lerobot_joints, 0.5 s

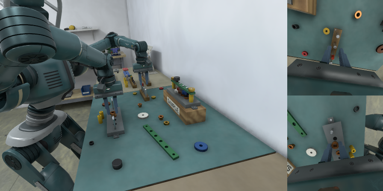R joints 115 20 -111 118 -74 69 -21, 339 -32 85, 1 0 -100, -93 -38 -1, 22. L joints 123 62 -124 111 -77 81 -24, 420 303 99, 0 0 -100, -93 -38 0, 25. Torso joints 347. Base. Camera 595 -593 384, -19 91 -37, 98 17 -8
{"right_j1.pos": 115.3, "right_j2.pos": 19.6, "right_j3.pos": -110.6, "right_j4.pos": 117.8, "right_j5.pos": -73.6, "right_j6.pos": 69.3, "right_j7.pos": -21.1, "right_grip.pos": 20, "left_j1.pos": 122.8, "left_j2.pos": 61.7, "left_j3.pos": -123.7, "left_j4.pos": 110.9, "left_j5.pos": -77.4, "left_j6.pos": 81.0, "left_j7.pos": -24.2, "left_grip.pos": 23, "t1.pos": 346.8, "forward.pos": 0.0, "left.pos": 0.0, "turn_left.pos": 0.0}

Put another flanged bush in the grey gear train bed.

{"right_j1.pos": 111.1, "right_j2.pos": 18.2, "right_j3.pos": -114.3, "right_j4.pos": 117.8, "right_j5.pos": -79.6, "right_j6.pos": 65.8, "right_j7.pos": -19.0, "right_grip.pos": 0, "left_j1.pos": 122.8, "left_j2.pos": 61.7, "left_j3.pos": -123.7, "left_j4.pos": 110.9, "left_j5.pos": -77.4, "left_j6.pos": 81.0, "left_j7.pos": -24.2, "left_grip.pos": 23, "t1.pos": 346.9, "forward.pos": -0.3, "left.pos": 0.0, "turn_left.pos": 0.0}
